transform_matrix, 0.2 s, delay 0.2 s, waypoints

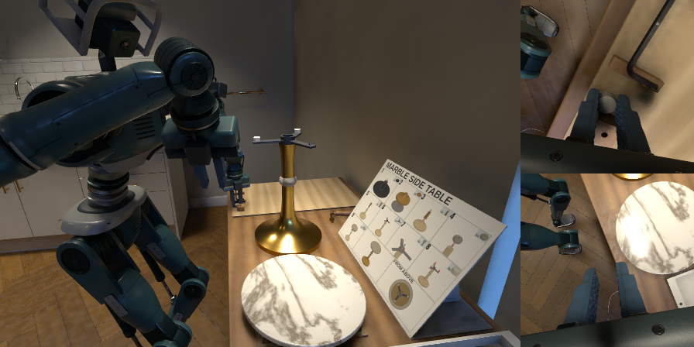R 369 -316 372, 0 41 -91, 100 2 1, 21. L 295 289 24, 1 0 -100, 90 44 1, 19. Base. Camera 496 -785 559, -8 93 -35, 100 8 -4
right matrix: -0.020 1.000 -0.002 0.369 0.910 0.019 0.414 -0.316 0.414 0.007 -0.910 0.372; gripper: 0.021
left matrix: -0.436 0.900 0.007 0.295 0.900 0.436 0.003 0.289 -0.001 0.007 -1.000 0.024; gripper: 0.019
base: 0.000 0.000 0.000

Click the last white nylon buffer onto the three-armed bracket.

left matrix: -0.440 0.898 0.009 0.297 0.898 0.440 0.002 0.288 -0.002 0.009 -1.000 0.037; gripper: 0.000
base: 0.000 0.000 0.001
